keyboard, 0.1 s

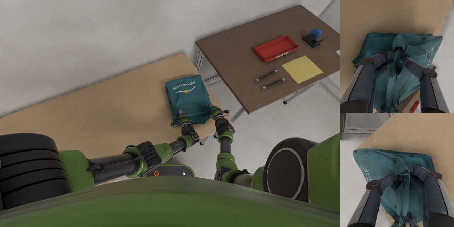R 264 939 452, -15 75 64, 17 66 -73, 1, tips 0 3 142, 12 21 146, -12 21 145. L 66 945 405, -15 75 64, -17 -66 73, 4, tips 0 12 143, 12 -9 145, -12 -9 145. Base. Head 0 66. Camera 1020, 0 91 41, 100 0 0

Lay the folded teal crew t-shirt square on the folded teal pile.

R> x1 L> x4
